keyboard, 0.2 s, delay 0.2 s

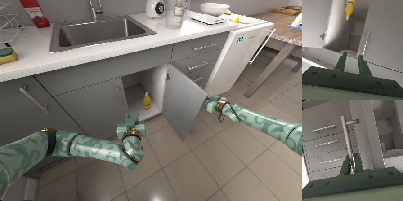R 298 492 472, -42 37 83, -89 0 -46, 12. L -90 454 318, -12 28 95, -99 2 -13, 34. Camera 1132, 0 74 67, 100 0 0

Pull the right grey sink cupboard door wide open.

R> x12
